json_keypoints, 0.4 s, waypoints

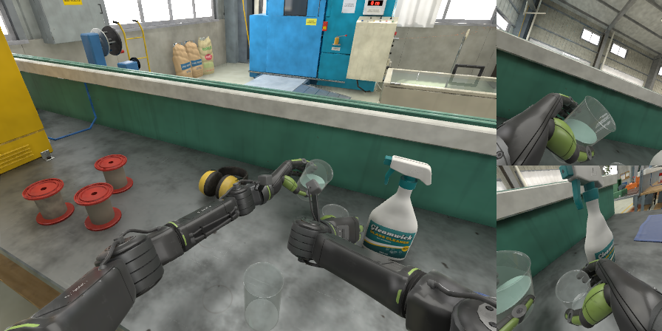R 679 80 61, 73 32 -61, 41 -91 0, 60, tips 15 10 125, 21 85 126, 4 85 125, -12 82 122, -28 82 109. L 745 163 127, 47 -82 -33, -84 -30 -45, 67, tips 15 -6 125, 21 -87 125, 4 -87 125, -13 -87 122, -27 -83 109. Camera 106 43 561, 76 38 -52, 45 -89 0
{"right": {"points": [592.3, 41.2, 133.5, 663.0, 116.5, 60.5, 695.8, 43.4, 60.9], "thumb": [15.2, 9.9, 124.6], "index": [21.3, 84.9, 125.6], "middle": [4.0, 85.2, 125.3], "ring": [-12.5, 81.7, 121.7], "little": [-27.9, 81.5, 109.5]}, "left": {"points": [688.6, 261.6, 166.2, 708.2, 150.3, 106.9, 781.1, 175.9, 146.2], "thumb": [15.0, -5.6, 124.5], "index": [20.9, -87.4, 125.2], "middle": [3.7, -87.4, 125.4], "ring": [-12.7, -87.1, 121.6], "little": [-27.4, -82.9, 109.0]}}

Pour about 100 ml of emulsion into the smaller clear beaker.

{"right": {"points": [591.9, 41.2, 133.6, 665.6, 109.9, 60.7, 692.4, 50.2, 60.9], "thumb": [15.3, 24.5, 123.6], "index": [21.0, 76.6, 125.4], "middle": [4.1, 80.8, 124.5], "ring": [-12.3, 79.6, 121.6]}, "left": {"points": [694.2, 235.7, 162.2, 726.5, 134.2, 96.3, 781.0, 147.9, 141.2], "thumb": [16.7, -33.2, 121.4], "index": [20.9, -72.8, 124.3], "middle": [4.0, -78.8, 124.4], "ring": [-12.4, -83.4, 121.5]}}
